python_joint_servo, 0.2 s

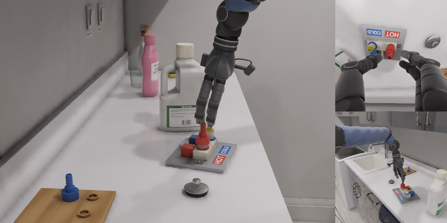R joints 149 40 -134 107 -72 29 55, 747 -329 143, 20 -4 -98, -3 100 -4, 46, tips 0 -35 177, 15 33 178, -15 34 178. Torso joints 494. Base. Camera 506 693 469, 31 -90 -29, -94 -33 0
arm.servo_j([2.599, 0.697, -2.340, 1.870, -1.265, 0.500, 0.968])
arm.gripper.move(0.046)
arm.move_thumb(0.000, -0.035, 0.177)
arm.move_index(0.015, 0.033, 0.178)
arm.move_middle(-0.015, 0.034, 0.178)
torso.move(0.494)
base.move(0.000, 0.000, 0.000)

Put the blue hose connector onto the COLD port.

arm.servo_j([2.585, 0.728, -2.276, 1.951, -1.210, 0.341, 0.795])
arm.move_thumb(0.000, -0.035, 0.176)
arm.move_middle(-0.015, 0.034, 0.179)
base.move(0.000, 0.000, 0.001)
